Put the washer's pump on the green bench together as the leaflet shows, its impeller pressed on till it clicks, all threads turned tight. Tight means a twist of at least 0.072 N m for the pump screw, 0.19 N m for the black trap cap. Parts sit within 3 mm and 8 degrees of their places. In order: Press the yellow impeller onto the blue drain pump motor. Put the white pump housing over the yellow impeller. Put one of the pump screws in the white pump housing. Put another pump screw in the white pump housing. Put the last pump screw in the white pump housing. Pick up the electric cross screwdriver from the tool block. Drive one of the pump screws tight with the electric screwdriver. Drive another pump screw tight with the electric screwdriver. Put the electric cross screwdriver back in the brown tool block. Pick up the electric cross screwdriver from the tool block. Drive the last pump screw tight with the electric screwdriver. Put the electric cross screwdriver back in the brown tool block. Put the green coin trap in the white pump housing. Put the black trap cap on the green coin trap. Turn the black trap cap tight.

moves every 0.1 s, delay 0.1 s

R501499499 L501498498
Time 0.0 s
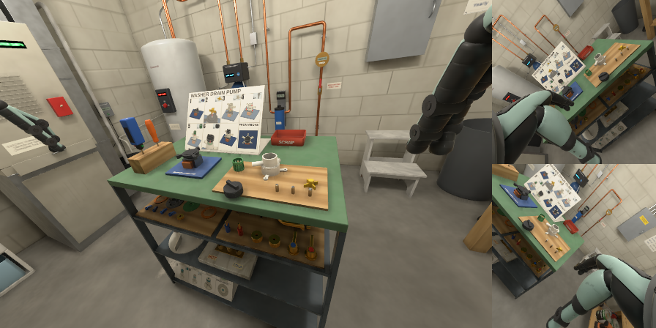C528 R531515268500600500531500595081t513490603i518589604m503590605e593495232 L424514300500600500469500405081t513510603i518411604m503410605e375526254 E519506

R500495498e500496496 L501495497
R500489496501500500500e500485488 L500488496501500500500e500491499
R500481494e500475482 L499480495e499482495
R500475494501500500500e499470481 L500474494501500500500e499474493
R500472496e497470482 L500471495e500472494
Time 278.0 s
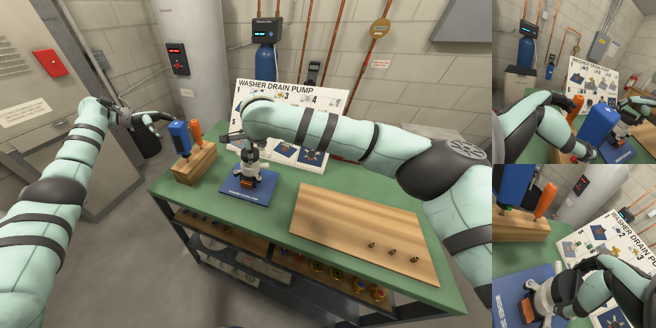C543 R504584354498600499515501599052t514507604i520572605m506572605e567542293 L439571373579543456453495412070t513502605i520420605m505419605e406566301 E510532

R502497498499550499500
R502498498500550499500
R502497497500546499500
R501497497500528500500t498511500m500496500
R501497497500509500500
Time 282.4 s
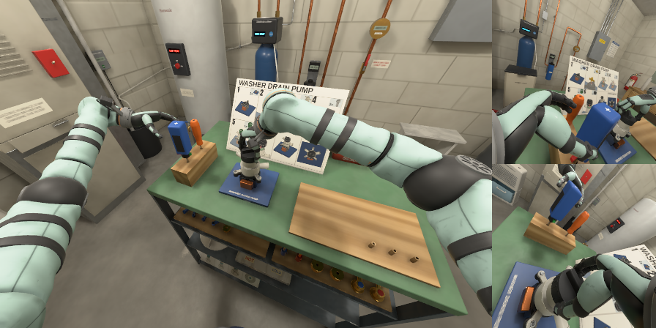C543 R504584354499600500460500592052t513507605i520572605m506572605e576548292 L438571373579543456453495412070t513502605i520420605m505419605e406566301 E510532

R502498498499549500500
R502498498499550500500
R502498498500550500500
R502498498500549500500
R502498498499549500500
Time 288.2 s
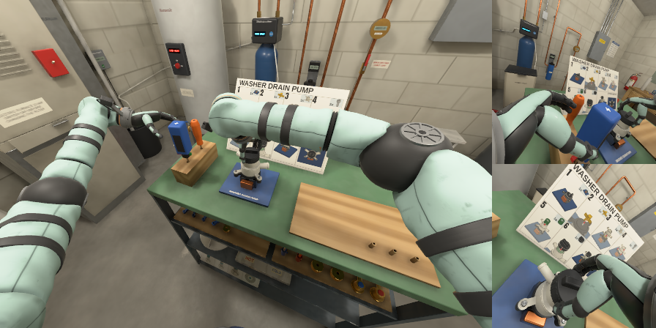C543 R504584354499600499573501568052t515506604i520571605m506571605e545537291 L439571373579543456453495412070t513502605i520420605m505419605e406566301 E510532

hold
hold
hold
R501498496500500500500t499509500i500497500m499496500
Rt499503500i500499500m500499500
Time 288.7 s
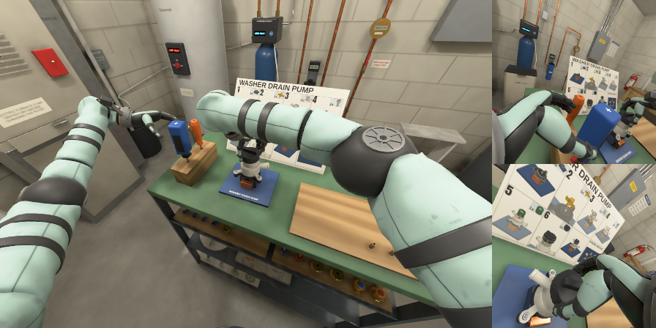C543 R504584354499600500584501555052t514506605i520570605m506571605e542537290 L439571372579543456453495412070t513502605i520420605m505419605e406566300 E510532

R502498497t500499500i500501500m500501500
Rt500498500
Rt499498500i499502500m500502500
Rt499498500i500503500m500503500
Rt499498500
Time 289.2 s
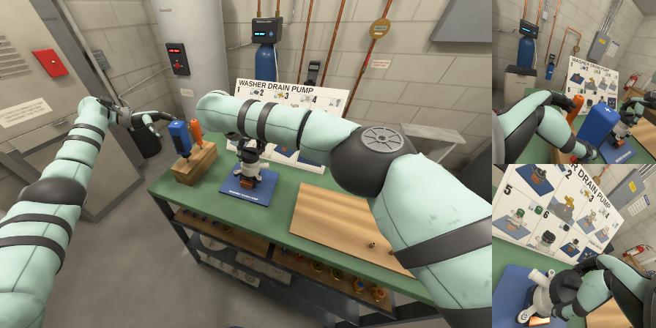C543 R505584354499600500584501555057t514503605i520572606m506572605e542537291 L439571373579543456453495412070t513502605i520420605m505419605e406566301 E510532

hold
Rt499500500i500502500m500502500
hold
R501499498500496500500m499501500
R501499498500479500500
R501498498501460500500
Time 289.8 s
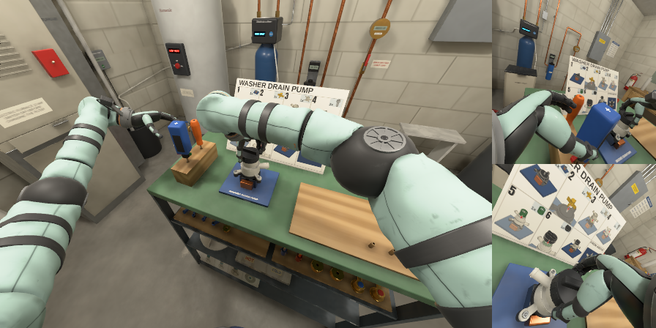C543 R504584354499600499575501566061t513502605i520576606m505576605e547537291 L439571373579543456453495412070t513502605i520420605m505419605e407566301 E510532

R502498498501452501500e552507506
R502498499500450501500
R501498499500450501500
R500499499501450501500
R501499499501450501500
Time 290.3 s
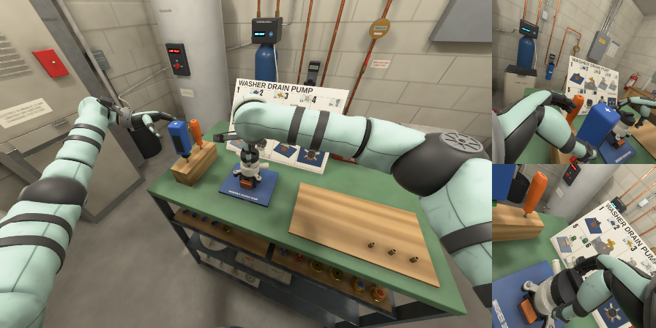C543 R504584354500600500490500600061t513502605i520576606m505576605e572544293 L438571373579543456453495412070t513502605i520420605m505419605e406566301 E510532

R501498499500450501500
R501498499500450501500
R501499499501450501500t500501500i500498500m500498500
R501499499501450501500i499500500m500499500
R501499499500454501500t500505500i499498500m500497500
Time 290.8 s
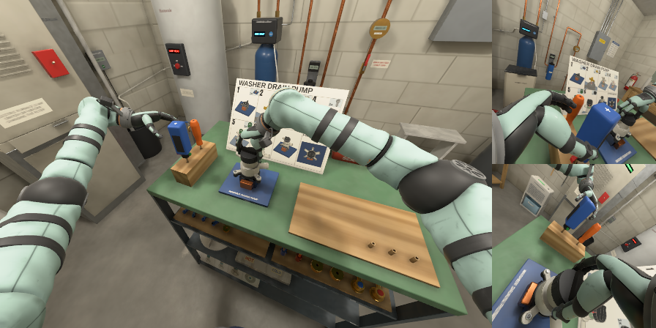C543 R504584354500600500413500549059t513503605i520575606m505575605e574554292 L438571373579543456453495412070t513502605i520420605m505419605e406566301 E510532

R500499498500471501500t500502500i500499500m500499500
R500498498t500502500i500498500m500498500
Rt500506500i500496500m500496499
hold
Rt500509500i500496500m500495499
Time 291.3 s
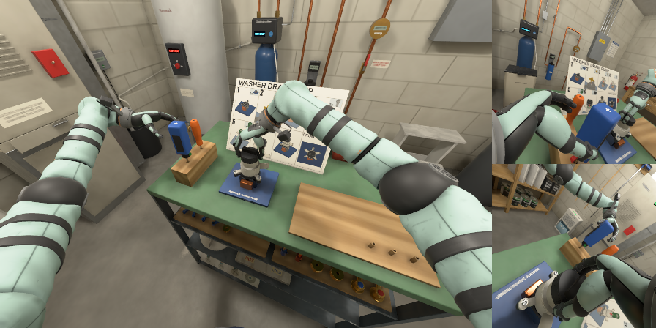C543 R504584354499600500403499525053t513506605i520572606m505572605e570555293 L438571373579543456453495412070t513502605i520420605m505419605e406566301 E510532

R501498499500503500500i500496500
R501498499500521500500t500510500i500494500m500493500
R502498499500541500500
R502498498500548500500t500510499
R502498498500549500500
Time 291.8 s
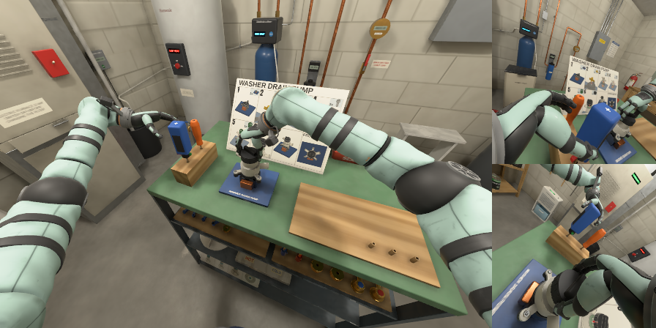C543 R504584354499600499428500569052t513507605i520571606m505572606e577552292 L438571373579543456453495412070t513502605i520420605m505419605e406566301 E510532

R502499498500550500500m500493499
R502498498499550500500
R502498498499550500500
R502498498500550499500
R502498498500550499500
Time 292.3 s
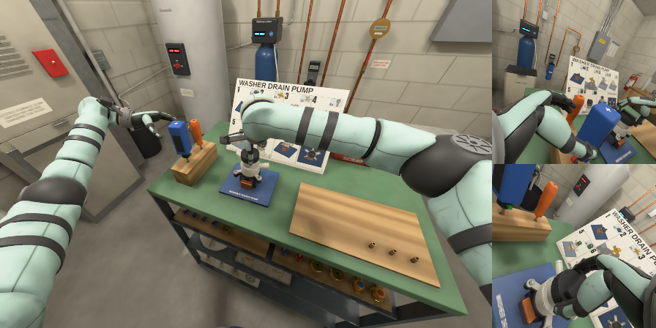C543 R504585354498600500515501599052t514507605i521572606m506572605e567540293 L439571373579543456453495412070t513502605i520420605m505419605e406566301 E510532

R502498498499550499500
R502498498499550499500
R502498497499547499500
R501497497500529499500
hold
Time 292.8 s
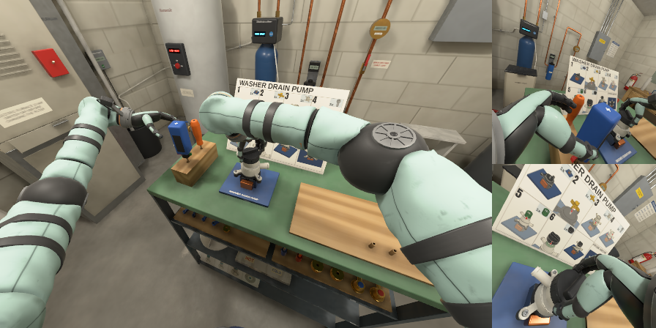C543 R505585354499600500583501556052t514506604i521571606m506571605e543536290 L439571373579543456453495412070t513502605i520420605m505419605e407566301 E510532

hold
hold
Rt500508500i499497500m500496500
Rt500503500i500499500m500499500
R502498497t500499500i500501500m500501500
Rt500499500i500501500m500501500
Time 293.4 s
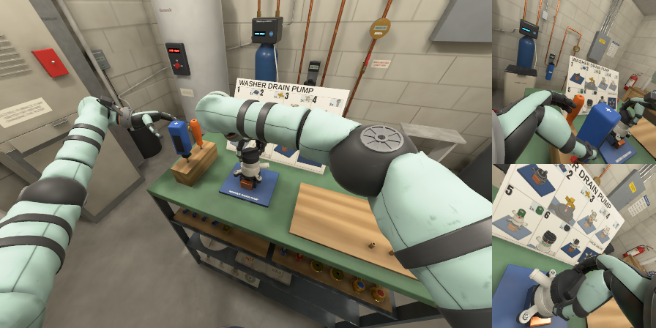C543 R504584354499600500583501555053t514506605i521571606m506572605e542536290 L439571373579543456453495412070t513502605i520420605m505419605e406566301 E510532

Rt499498500i500502500m500502500
Rt499498500i500503500m500503500
Rt499497500i500503500m500503500
Rm500503500
Rt499499500
Ri499501500
R501499498500497500500t499501500
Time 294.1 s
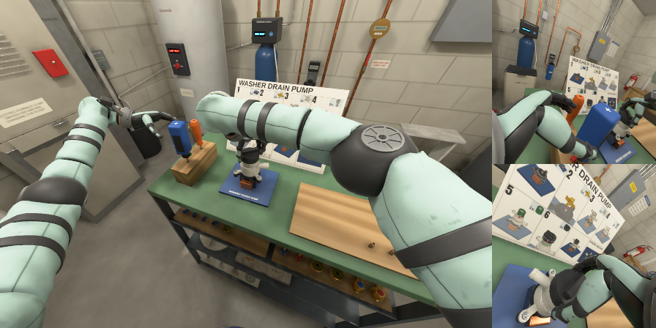C543 R504584354499600500583501555061t513502605i521575606m506576605e542536290 L439571373579543456453495412070t513502605i520420605m505419605e406566301 E510532

R501499498500481500500
R502498498500463500500
R502498498500455501500
R502498499501453501500
R501498499501453501500e542515501
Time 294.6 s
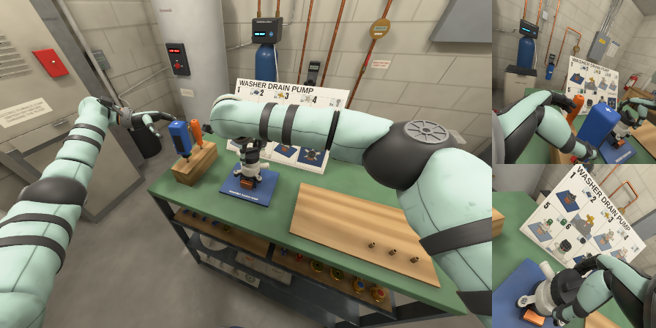C543 R504585354499600499541501591061t513502605i520576606m506576605e562539293 L439571373579543456453495412070t513502605i520420605m505419605e406566301 E510532

R500498499500453501500
R500498499500453501500
R501498499501454501500
R502498499501454501500
R502499499500453501500
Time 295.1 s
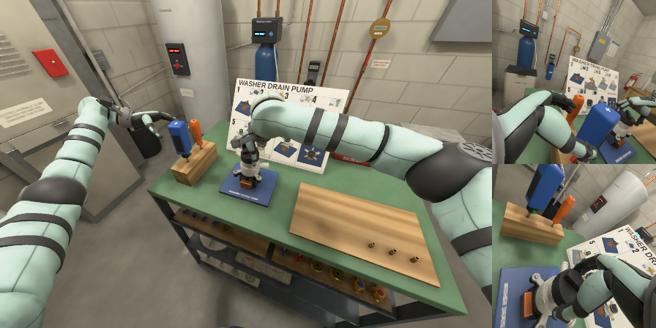C543 R504585353500600500454500589061t513502605i520576606m506576605e577549292 L438571373579543456453495412070t513502605i520420605m505419605e406566301 E510532

R501499500500453501500
R501498500500454501500t500502500i500499500m499497500
R500498499501454501500t500503500i500500499m499499500
R500499498501457501500t500507500i500498500m500497500
R500499497501473501500t500501500i500501500m500499500
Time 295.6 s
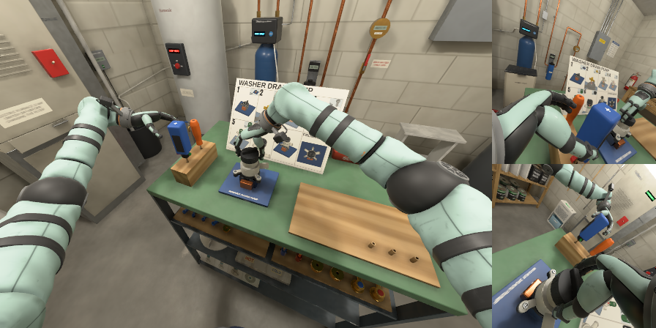C543 R504584354499600500402499520058t513504605i520575605m505575605e566554293 L438571373579543456453495412070t513502605i520420605m505419605e406566301 E510532

Ri500499500
R501498498500499499500
Ri500498500m500497500
R501499498i500495500m500495500
Ri500495500m500495500
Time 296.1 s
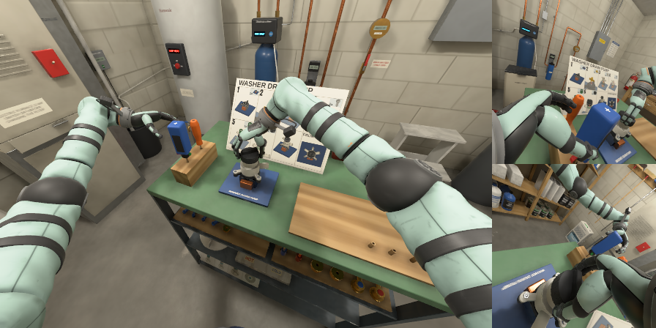C543 R504584354499600499400499504056t513504605i520574605m505573605e564553293 L438571373579543456453495412070t513502605i520420605m505419605e406566301 E510532

Ri500495500m500500499
Rt500502500i500499500m500499500
Rt500507500i500498500m500497499
Rt500511500i500496500m500494499
Rt500512500i500495500m500494499
R502498498500503500500i500494500m500493500
R502498499500519500500
